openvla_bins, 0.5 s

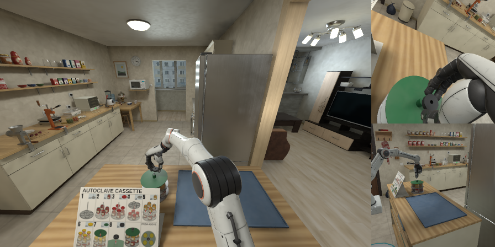R -199 299 822, 1 93 36, -90 -15 41, 28, tips 21 41 176, 34 90 178, 9 91 178, -15 61 80, -31 59 72. Base. Camera 819, 0 -93 -37

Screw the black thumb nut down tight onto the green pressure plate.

116 133 136 128 128 128 25 128 126 128 128 128 128 127 129 128 128 128 128 128 128 128 128 128 128
